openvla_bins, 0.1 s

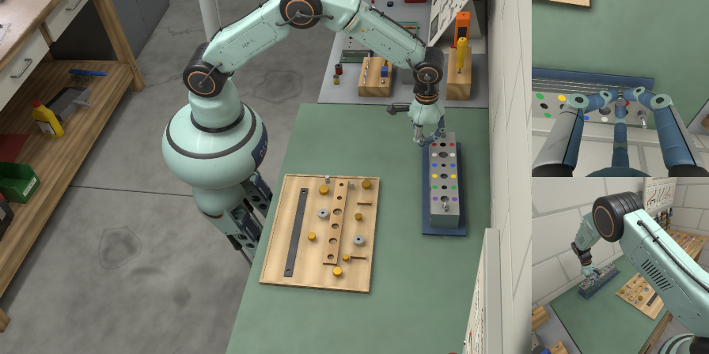R 441 -105 1607, 15 68 72, 57 -66 50, 10, tips 0 -13 146, 11 7 146, -12 7 146. Base. Camera 1270, -16 -67 -72

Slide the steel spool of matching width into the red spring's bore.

140 127 127 129 130 130 0 128 128 128 128 128 128 128 128 128 128 128 128
